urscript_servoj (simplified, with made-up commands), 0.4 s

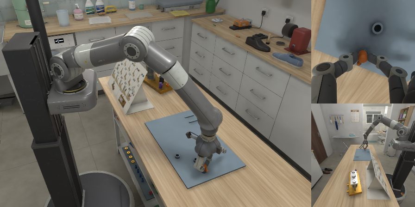R joints 37 61 9 80 -21 45 -76, 619 -314 51, 4 3 -100, 77 63 5, 17, tips 0 -22 176, 30 124 157, 0 18 178, -30 123 158. Torso joints 881. Base. Camera 268 -1061 936, 14 81 -57, 99 -17 0
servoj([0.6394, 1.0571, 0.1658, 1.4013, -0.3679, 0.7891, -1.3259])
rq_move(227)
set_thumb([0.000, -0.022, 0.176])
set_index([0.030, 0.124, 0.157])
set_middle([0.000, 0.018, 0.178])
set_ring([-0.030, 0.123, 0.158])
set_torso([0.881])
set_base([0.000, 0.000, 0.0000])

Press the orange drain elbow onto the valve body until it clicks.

servoj([0.6415, 1.0282, 0.1684, 1.4129, -0.3700, 0.8094, -1.3326])
rq_move(255)
set_thumb([0.000, -0.004, 0.168])
set_index([0.030, 0.110, 0.169])
set_middle([0.000, -0.009, 0.165])
set_ring([-0.030, 0.110, 0.168])
set_base([0.000, 0.000, 0.0002])
